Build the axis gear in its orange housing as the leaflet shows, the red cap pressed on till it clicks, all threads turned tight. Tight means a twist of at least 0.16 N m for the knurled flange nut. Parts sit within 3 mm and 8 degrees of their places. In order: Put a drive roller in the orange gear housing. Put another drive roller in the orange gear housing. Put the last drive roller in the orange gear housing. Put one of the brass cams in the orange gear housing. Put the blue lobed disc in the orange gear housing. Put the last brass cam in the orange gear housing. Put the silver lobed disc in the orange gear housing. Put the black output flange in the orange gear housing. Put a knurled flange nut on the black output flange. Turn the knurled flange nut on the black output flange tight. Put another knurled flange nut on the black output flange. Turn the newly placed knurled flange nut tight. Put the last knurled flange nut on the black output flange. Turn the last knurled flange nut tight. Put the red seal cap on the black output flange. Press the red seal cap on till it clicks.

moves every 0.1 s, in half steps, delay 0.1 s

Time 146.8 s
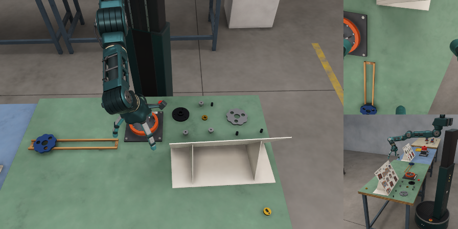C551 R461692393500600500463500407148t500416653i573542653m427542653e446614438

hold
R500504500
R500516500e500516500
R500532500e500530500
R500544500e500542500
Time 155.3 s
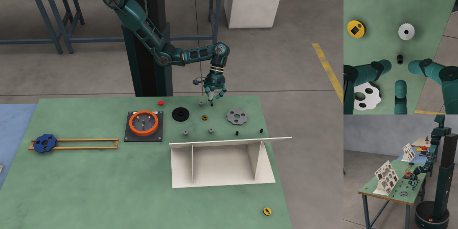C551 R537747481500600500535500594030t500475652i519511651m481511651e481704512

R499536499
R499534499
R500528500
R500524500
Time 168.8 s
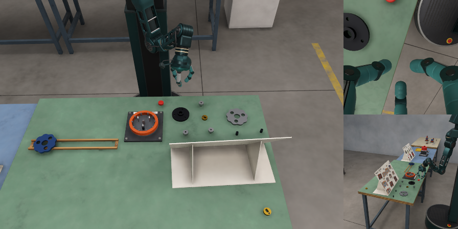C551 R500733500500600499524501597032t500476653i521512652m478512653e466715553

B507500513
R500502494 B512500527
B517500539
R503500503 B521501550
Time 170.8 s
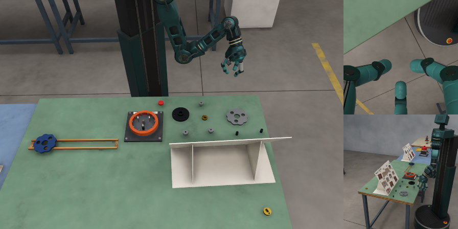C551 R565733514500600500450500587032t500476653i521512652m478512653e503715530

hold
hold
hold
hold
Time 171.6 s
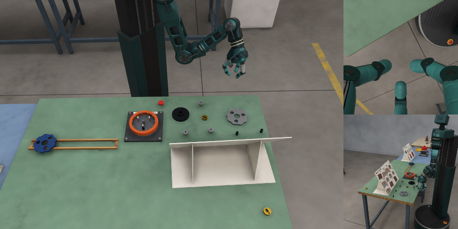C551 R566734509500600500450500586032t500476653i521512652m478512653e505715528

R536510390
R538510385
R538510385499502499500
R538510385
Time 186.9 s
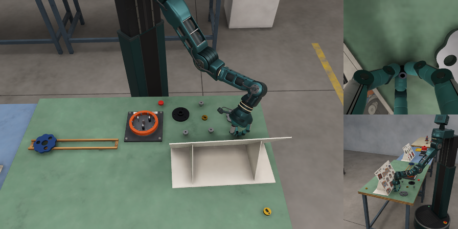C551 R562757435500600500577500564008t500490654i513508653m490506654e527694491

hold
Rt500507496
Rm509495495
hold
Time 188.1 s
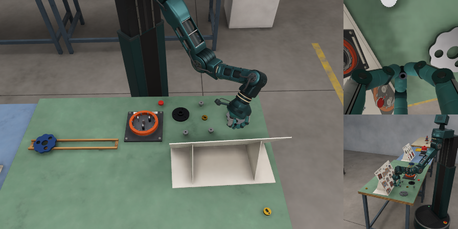C551 R555741434500600500577500564006t500491652i512507652m491505652e524696491

R374490479500498500500
R373494481500498500500
R373494481
R374494485500496503500
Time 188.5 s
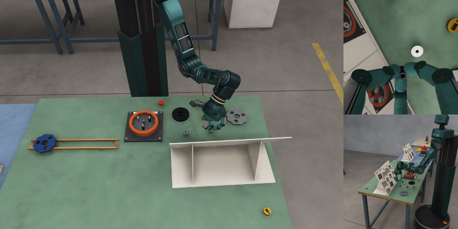C551 R528738430501600500576499565006t500491652i512507652m491505652e509704492

R373494492
R373494501499498501500m509496495
R374494510500498500500m509496495
R376492523m509496495
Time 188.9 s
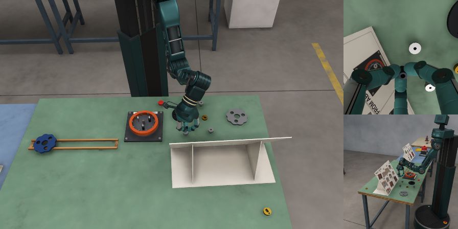C551 R500737429500600500574500567006t500491652i512507652m491505652e496709495

R377492533499498501500m509496495
R381492546499496501500m509496495
R387492557m509496495
R390492563501498501500m509497495
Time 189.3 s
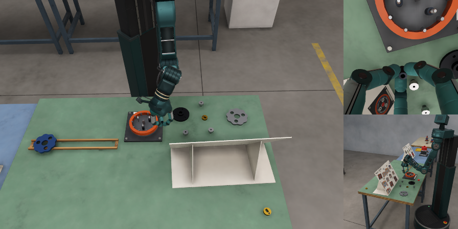C551 R474735437501600500573500568006t500491652i512507652m491505652e485713503

R394494564501496501500m509497495
R405502558m509497495
R422512547m509497496
R453524530i489493494m509497496
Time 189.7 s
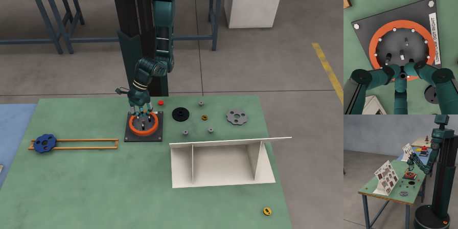C551 R452735450501600500572499570006t500491652i512507652m491505652e479716513

R482530513i489493494m509497496
R494522503500498503500i489493494m510497495
Ri489493494m510497495
Ri489493494m510497495
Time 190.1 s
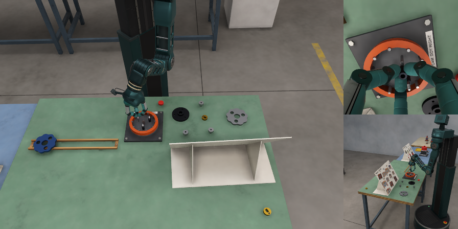C551 R448740453500600500571500570006t500491652i512507652m491505652e479717518

Rt501506497m510497495
R501500499t501506497m510497495
R501504499500502500500t501506497m510497495
R500508500t501506497m510497495
R499510501t501506497m509497495
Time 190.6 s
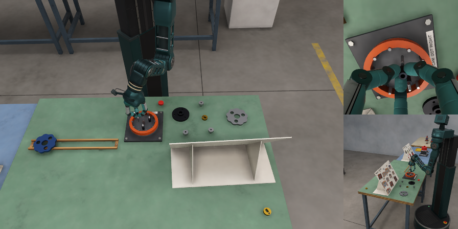C551 R448740452500600500572500570006t500491652i512507652m491505652e479717518

R499512501t501506497m509497495
R500514500t501506497m509497496
R500520500t501506497i489493494m509497496
R500522500t501506497m509497496
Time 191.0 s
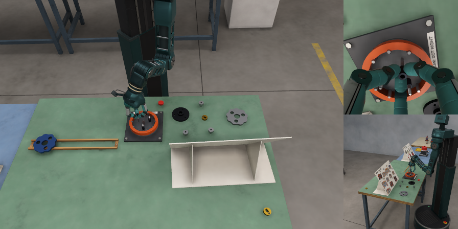C551 R447743453500600500572500570006t500491652i512507652m491505652e479717519

R500518500t501506497m509497496
R501512499t501506497m509497496
Rt501506497m509497496
Rt501506497m509498496
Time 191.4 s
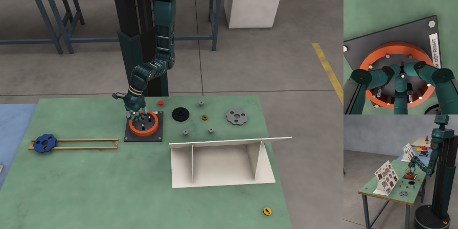C551 R447746453500600500572500570006t500491652i512507652m491505652e480717521

Rt501506497m509498496
Rt501505498i492495495m507498497
Rt500502499i497498498m502499499
Rt500499500i501500500m499500500
Rt500499500m499501500
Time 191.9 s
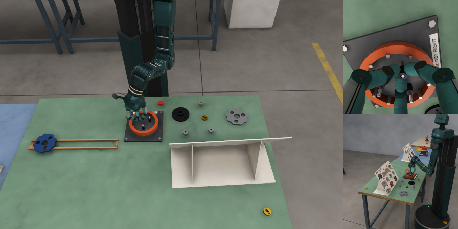C551 R447746453500600500572500570007t500490652i513508652m491505653e480717521

Rt500498500i501501500m498501500
Rt500497500i502501500m498501500
Rt500494500i504502500m495503500
Rt500494500
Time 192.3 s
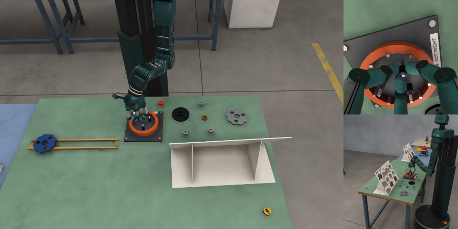C551 R448746452500600500572500570012t500487653i515509653m489507653e480717521

hold
Ri499500500m496502501
Ri498499500m496502501
R500500500m496502501
Rm496503501
hold
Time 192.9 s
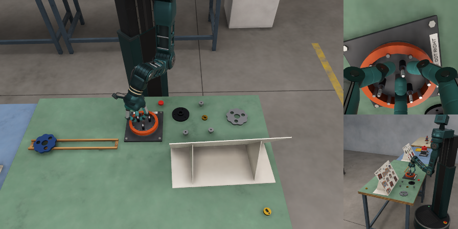C551 R447746453500600500572500570019t500482653i516509653m486508652e480717521

Rm495503502
R503496500t500497500i502501500m493504502
R503478500t500492500i507504500m487508501
R507458499500498500500t500488500i511506500m481511501
R531446494500490500500m489506500
R564446490500478500500m497502500
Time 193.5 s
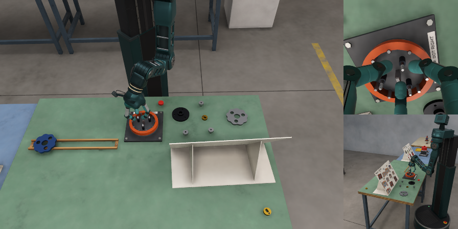C551 R448741452500600500571500570035t500475653i521512653m475514653e479717519

R602470485501466499500m503498500
R630498483501456499500
R644512488501452499500
R647514497499450499500
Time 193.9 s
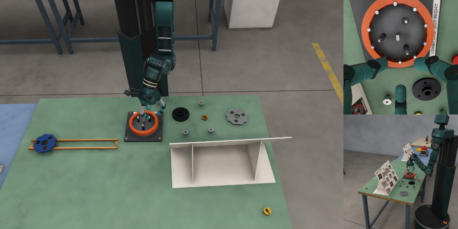C551 R468735449499600500553500585045t500470653i527515653m473516653e482717517

R646514509500450497500
R644514522500450497500
R642514533500450497500
R636516542500454497500
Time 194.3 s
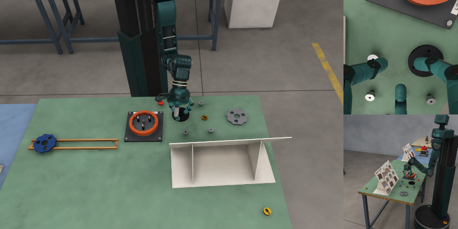C551 R500738451499600500518500598045t500470653i527515653m473515653e486717520

R613524542501460499500
R586532535501470499500
R550536521501482496500
R518532507
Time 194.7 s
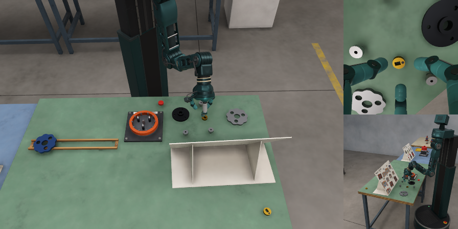C551 R524742460498600500488500599045t500470653i527515653m473515653e488717523

R504520501500498497500
hold
R500502500
hold
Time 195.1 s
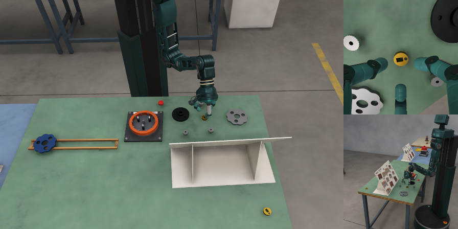C551 R527747461500600500485500599045t500470653i527515653m473515653e487717525

R500502500
R499516499
R499532499
R499538499
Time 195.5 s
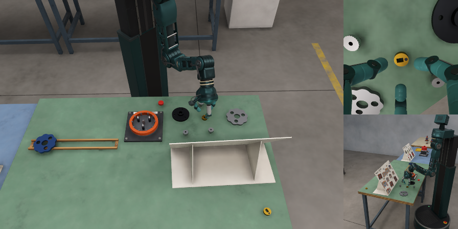C551 R527748461500600500485500599045t500470653i527515653m473515653e487717525

R499536499
R500530500
R499524501
R499514501
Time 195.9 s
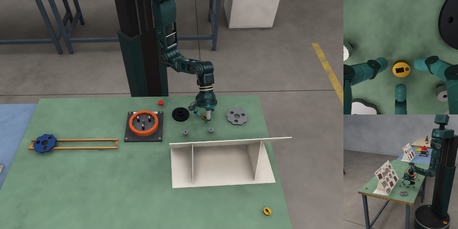C551 R527756461500600500485500599045t500470653i527515653m473515653e485718527

hold
hold
Rt500505500i496497500m505497500
hold
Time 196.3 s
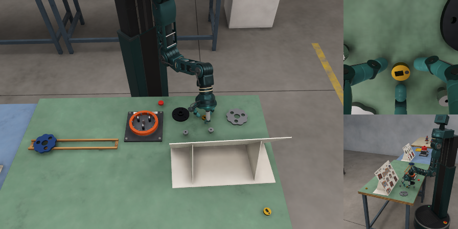C551 R527757461500600500485500599044t500470653i527515653m473515653e485718528

Rt500505500
Rt500505500i495497500m505497500
Rt500505500m505497500
Rt500505500i496497500m505497500
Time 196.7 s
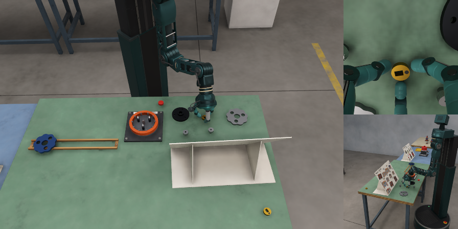C551 R527757461500600500485500599032t500476653i522513653m479512653e485718528

Rt500505500i495497500m505497500
Rt500505500m505497500
Rt500501499i499499499m502499499
Rt500504498i495497497m506497497
Rt500507496i490495495m510494494
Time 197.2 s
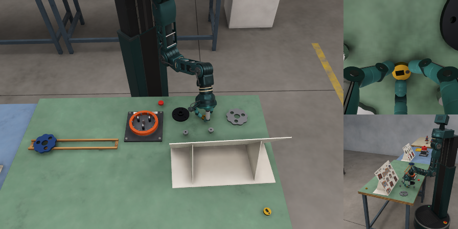C551 R527757461500600500485500599025t500480653i519511653m482510653e485718528

Rt500508496i490494495
hold
Rt500507497
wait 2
R501478499
R501456499
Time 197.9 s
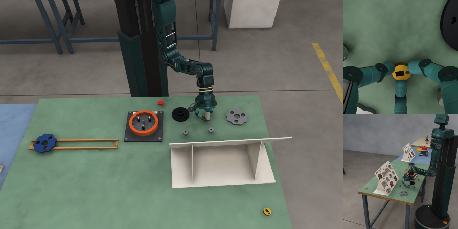C551 R527758461500600500485500599023t500481652i518510652m483510652e485718528

R500442500
R496436499501504501500
R476438490501524501500
R453450485500546500500
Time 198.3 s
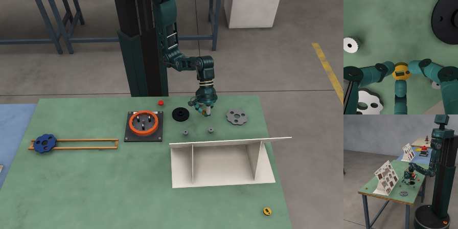C551 R526746461500600500486500599023t500481652i518510652m483510652e487717525

R435468483500562500500
R426482486501572501500
R424488492501576501500
R426490495500578500500
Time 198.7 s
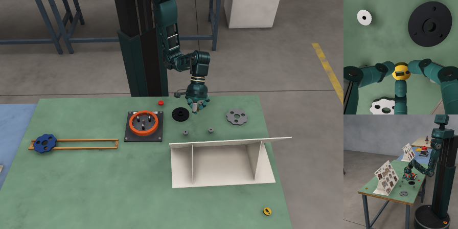C551 R514738457500600500529500596023t500481652i518510652m483510652e489717521

R432490495497578500500
R441488489492578497500
R456484465477578486500
R470480439463576478500
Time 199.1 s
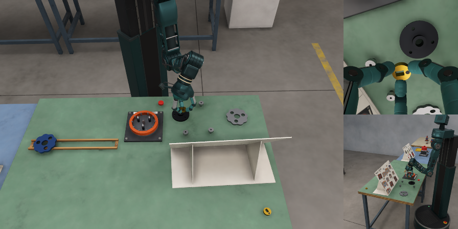C551 R499736456502600497577500564023t500481652i518510652m483510652e489717518

R476478428457574472500
R478474425456574468500
R477470427456572462500
R477468429456568456500
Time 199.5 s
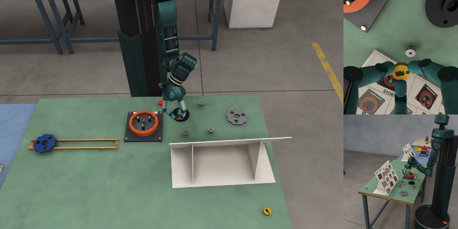C551 R494731440512592463599492513023t500481652i518510652m483510652e488716514

R474468435457566455500
R471468444462564453500
R470470453469560452500
R470474459472556452500
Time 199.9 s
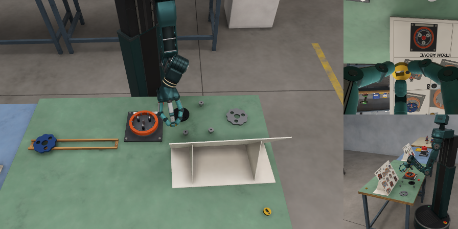C551 R488723425513571431586458473023t500481652i518510652m483510652e487715511

R467478465476552451500
R467480470479550448500
R467482476481550448500
R469486480486548449500
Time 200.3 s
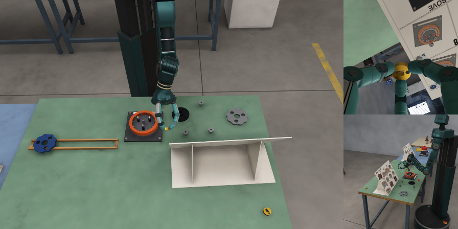C551 R481718417505553415548425456023t500481652i518510652m483510652e484715509

R470490485490546448500
R470496490493544448500
R469500494496544448500
R470502499498544448500
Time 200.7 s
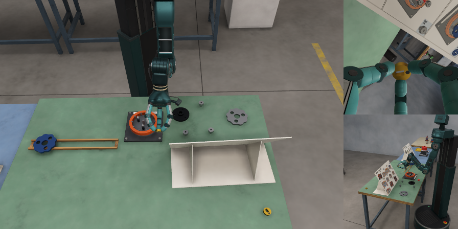C551 R474716413494546412499411454023t500481652i518510652m483510652e481715507

R470504504503544446500
R469510511505546446500
R469516520508548446500
R469520526513550448500
